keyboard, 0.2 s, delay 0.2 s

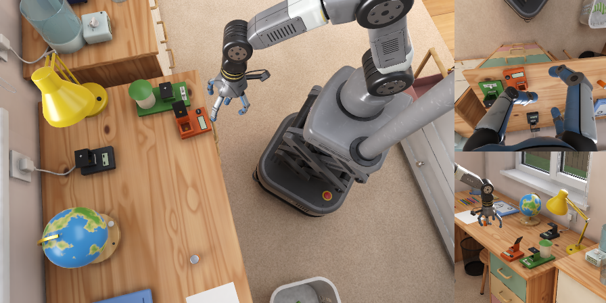R -4 750 387, -10 99 -12, -58 -15 -80, 44, tips 0 7 113, 46 0 123, 0 64 123, -57 0 123. Camera 961, -1 95 31, 100 1 0

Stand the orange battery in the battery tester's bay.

> a8 f8 s45 k2 e1 j2
